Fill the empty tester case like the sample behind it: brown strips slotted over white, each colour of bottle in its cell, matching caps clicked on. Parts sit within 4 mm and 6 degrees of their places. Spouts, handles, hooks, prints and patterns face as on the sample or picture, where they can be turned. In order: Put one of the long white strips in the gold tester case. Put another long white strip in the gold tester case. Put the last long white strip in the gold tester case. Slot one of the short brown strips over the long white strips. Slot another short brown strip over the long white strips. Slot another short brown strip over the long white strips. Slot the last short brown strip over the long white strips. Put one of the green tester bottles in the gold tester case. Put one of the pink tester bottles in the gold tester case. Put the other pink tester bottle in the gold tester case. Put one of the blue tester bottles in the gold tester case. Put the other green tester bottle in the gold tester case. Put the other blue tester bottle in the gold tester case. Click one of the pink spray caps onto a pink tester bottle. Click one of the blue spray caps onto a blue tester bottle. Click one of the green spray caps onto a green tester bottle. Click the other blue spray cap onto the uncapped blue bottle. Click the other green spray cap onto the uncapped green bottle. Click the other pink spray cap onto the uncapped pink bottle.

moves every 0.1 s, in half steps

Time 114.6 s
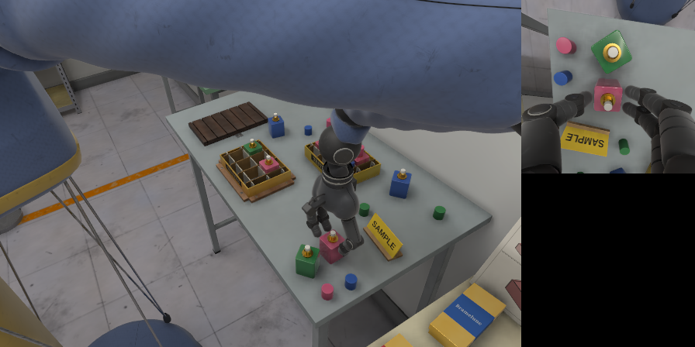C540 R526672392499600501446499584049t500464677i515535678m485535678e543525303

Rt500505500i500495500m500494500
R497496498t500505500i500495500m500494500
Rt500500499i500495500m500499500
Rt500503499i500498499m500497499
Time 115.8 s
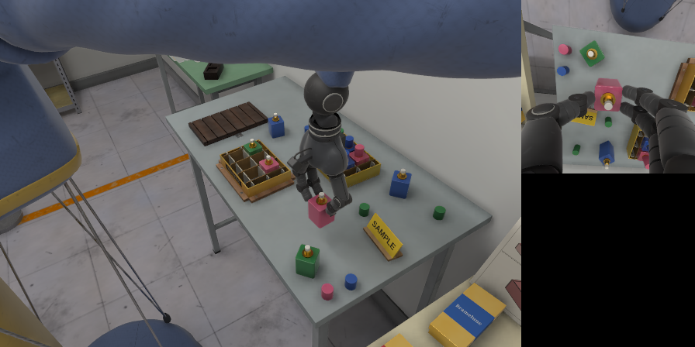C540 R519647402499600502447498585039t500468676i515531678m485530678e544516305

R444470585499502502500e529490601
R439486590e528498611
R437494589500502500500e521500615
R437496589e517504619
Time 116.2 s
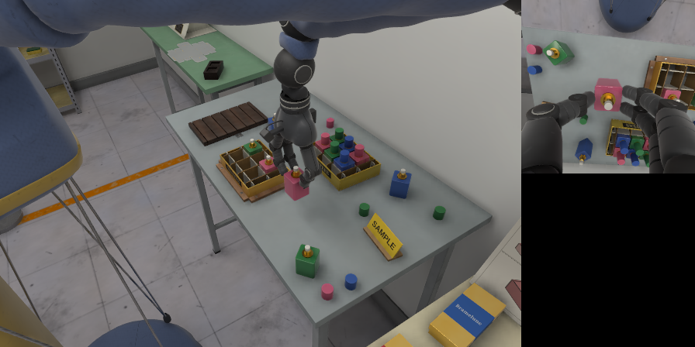C540 R506645422499600501448499585039t500468676i515531678m485530678e551514331

R437496589500502500500e510508618
R437494589e505508615
R438496587502502501500e499506609
R438496587e494506606
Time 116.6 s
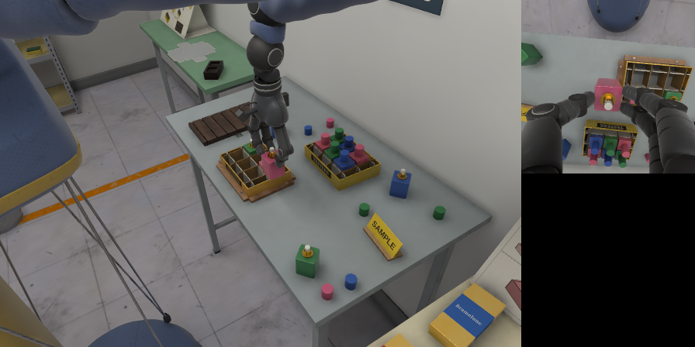C540 R493645442499600501449499586039t500468676i515531678m485530678e552515359

R437496589e488508608
R439496590500502500500e484510608
R439496590e479512605
R437500589502502501500
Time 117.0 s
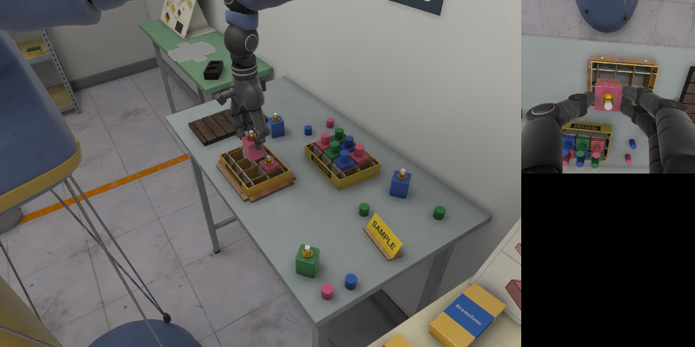C540 R480645462499600501450499587039t500468676i515531678m485530678e547517385

R439506585e471514594
R447520576e469522586
R455530564501502498500e473532570
R470534543e480534544
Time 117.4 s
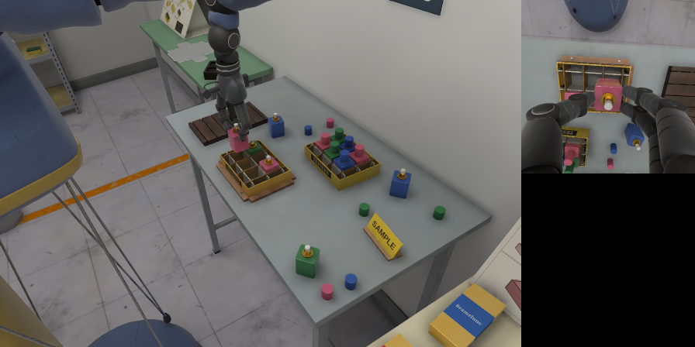C540 R470651478500600501451499587039t500468676i515531678m485530678e540522406

R483534518502502501500e491528516
R493518505
R497506498
hold
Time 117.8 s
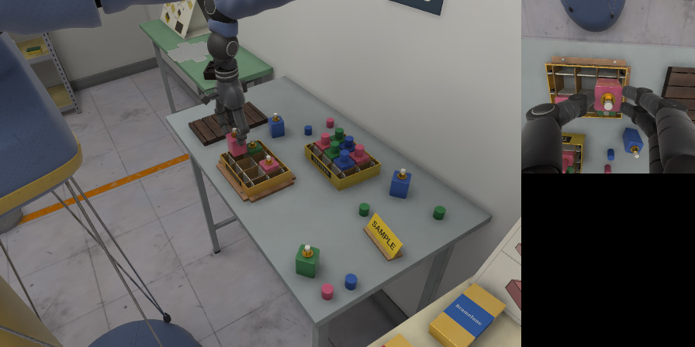C540 R469655479499600502452498588039t500468676i515531678m485530678e538525409

hold
hold
R499498502500498500500
R501502503500496500500
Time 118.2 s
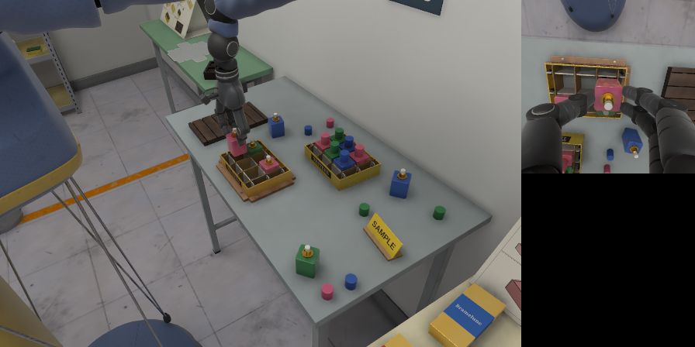C540 R469656479499600502451498587039t500468676i515531678m485530678e538526409

R500506500
R498506499
R497506501
R496508500
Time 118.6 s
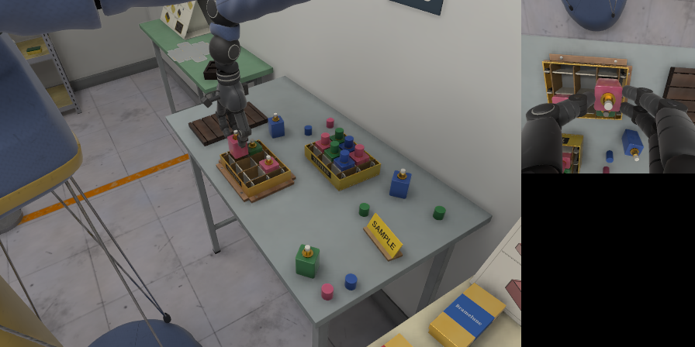C540 R469658480499600502450498587039t500468676i515531678m485530678e538527409

R496508500
R496508500
R498508499
R498508499
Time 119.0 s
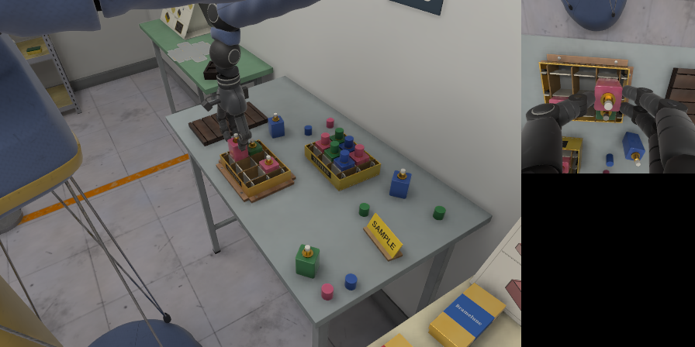C540 R469661479499600502450498587039t500468676i515531678m485530678e538529409

R497506501
R497506501498500499500
R497508501
R497508501500500500500
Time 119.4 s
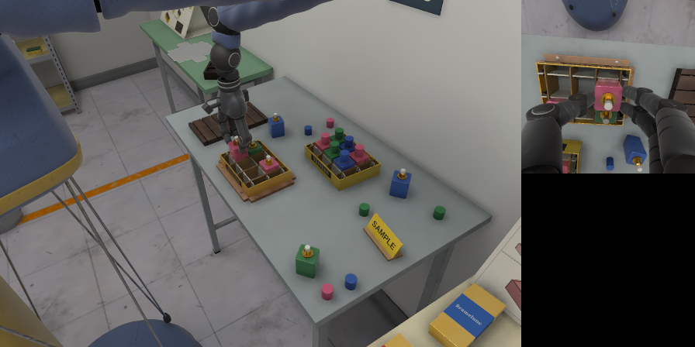C540 R469663480499600501450499587039t500468676i515531678m485530678e537531410

R498506499
R498506499
R496508500
R496508500
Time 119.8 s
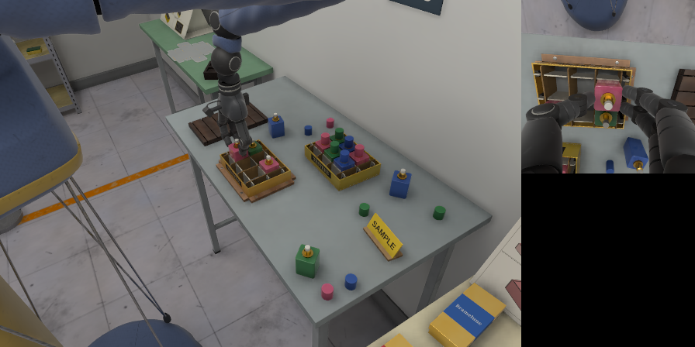C540 R469666480499600501450499587039t500468676i515531678m485530678e537533410

R497508501
R498508499
R498508499
R497506501
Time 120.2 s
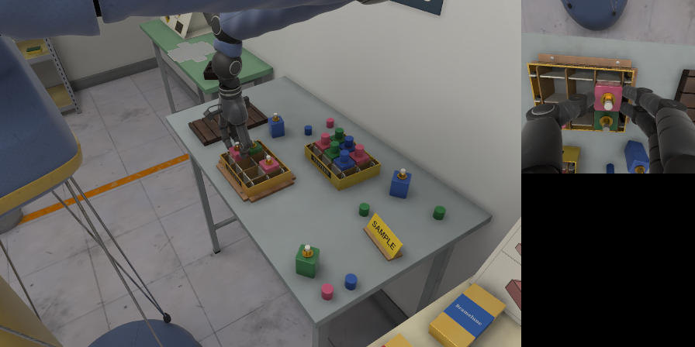C540 R469668479499600501450499587039t500468676i515531678m485530678e537535410

R497506501
R497508501e500502500
R496506500
hold
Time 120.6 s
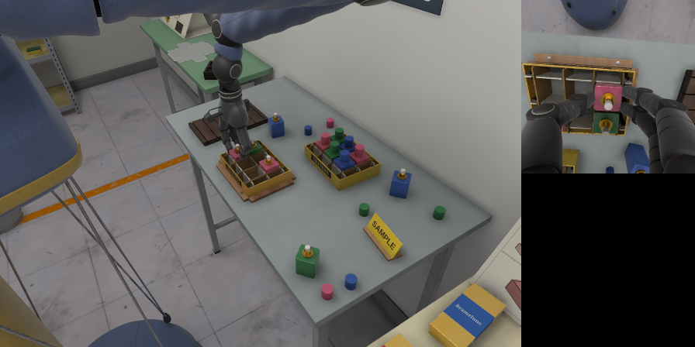C540 R469670480499600501450499587039t500468676i515531678m485530678e537535411

R498498499
hold
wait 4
R497498498
hold
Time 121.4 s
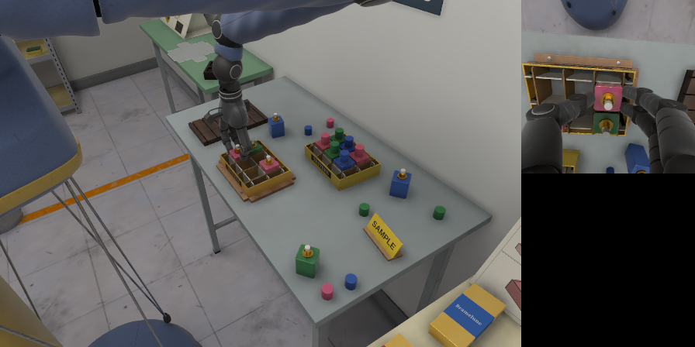C540 R469670479499600501450499587039t500468676i515531678m485530678e537536410

hold
R497496501t500512497i500490497m500489497
Rt500506499i500496499m500495499
Rt500499500i500501500m500501500
Rt500498500i500502500m500502500
Rt500497500i500503500m500503500
Rt500497500i500504500m500504500
Rt500495500i500505500m500506500
